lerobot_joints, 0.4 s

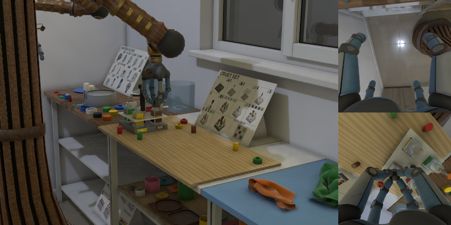R joints 32 54 -101 103 52 -89 -7, 550 -7 152, 0 0 -100, 15 99 0, 23, tips 0 -22 179, 22 0 179, 1 21 179, -21 0 179. L joints 21 68 101 130 -66 -96 -20, 110 655 309, 0 0 -100, 66 -75 0, 195, tips 0 110 179, 110 0 179, 0 -110 179, -110 0 179. Torso joints 561. Base. Camera -548 -2062 698, 48 84 -25, 87 -49 0
{"right_j1.pos": 32.3, "right_j2.pos": 53.9, "right_j3.pos": -100.8, "right_j4.pos": 102.8, "right_j5.pos": 52.3, "right_j6.pos": -88.8, "right_j7.pos": -7.3, "right_grip.pos": 12, "right_thumb_x.pos": 0.0, "right_thumb_y.pos": -21.5, "right_thumb_z.pos": 179.0, "right_index_x.pos": 22.1, "right_index_y.pos": 0.0, "right_index_z.pos": 179.0, "right_middle_x.pos": 0.9, "right_middle_y.pos": 21.2, "right_middle_z.pos": 178.6, "right_ring_x.pos": -21.4, "right_ring_y.pos": 0.1, "right_ring_z.pos": 178.7, "left_j1.pos": 20.5, "left_j2.pos": 67.9, "left_j3.pos": 100.7, "left_j4.pos": 130.5, "left_j5.pos": -66.1, "left_j6.pos": -96.5, "left_j7.pos": -20.5, "left_grip.pos": 100, "left_thumb_x.pos": 0.0, "left_thumb_y.pos": 109.7, "left_thumb_z.pos": 178.9, "left_index_x.pos": 109.7, "left_index_y.pos": 0.0, "left_index_z.pos": 178.9, "left_middle_x.pos": 0.0, "left_middle_y.pos": -109.8, "left_middle_z.pos": 178.8, "left_ring_x.pos": -109.8, "left_ring_y.pos": 0.0, "left_ring_z.pos": 178.8, "t1.pos": 560.6, "forward.pos": 0.0, "left.pos": 0.0, "turn_left.pos": 0.0}

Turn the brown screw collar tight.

{"right_j1.pos": 32.4, "right_j2.pos": 54.4, "right_j3.pos": -100.9, "right_j4.pos": 103.5, "right_j5.pos": 52.8, "right_j6.pos": -89.1, "right_j7.pos": -8.4, "right_grip.pos": 12, "right_thumb_x.pos": 0.0, "right_thumb_y.pos": -21.4, "right_thumb_z.pos": 179.0, "right_index_x.pos": 21.9, "right_index_y.pos": -0.4, "right_index_z.pos": 179.1, "right_middle_x.pos": 0.1, "right_middle_y.pos": 21.2, "right_middle_z.pos": 179.0, "right_ring_x.pos": -21.7, "right_ring_y.pos": -0.2, "right_ring_z.pos": 179.1, "left_j1.pos": 20.5, "left_j2.pos": 67.9, "left_j3.pos": 100.7, "left_j4.pos": 130.5, "left_j5.pos": -66.1, "left_j6.pos": -96.5, "left_j7.pos": -20.5, "left_grip.pos": 100, "left_thumb_x.pos": 0.0, "left_thumb_y.pos": 109.7, "left_thumb_z.pos": 178.9, "left_index_x.pos": 109.7, "left_index_y.pos": 0.0, "left_index_z.pos": 178.9, "left_middle_x.pos": 0.0, "left_middle_y.pos": -109.8, "left_middle_z.pos": 178.8, "left_ring_x.pos": -109.8, "left_ring_y.pos": 0.0, "left_ring_z.pos": 178.8, "t1.pos": 560.3, "forward.pos": 0.0, "left.pos": 0.0, "turn_left.pos": 0.0}
